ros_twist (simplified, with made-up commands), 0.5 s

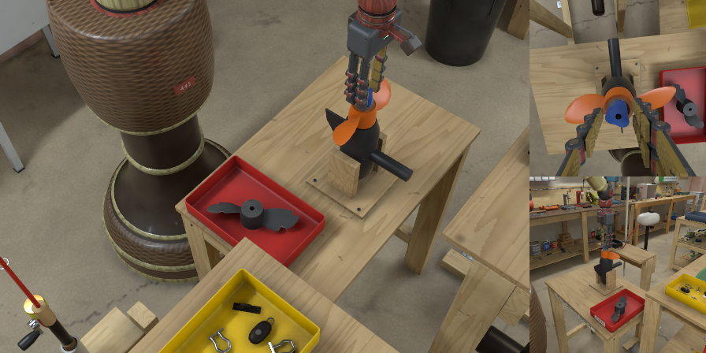R 636 149 295, 0 1 -100, 6 -100 -1, 43. Camera 1144 -529 1162, -46 37 -81, 67 74 -4

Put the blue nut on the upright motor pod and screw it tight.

twist: {linear: {x: -0.001, y: 0.000, z: 0.000}, angular: {x: 0.00, y: -0.01, z: 0.01}}
gripper: {position: 0.003}
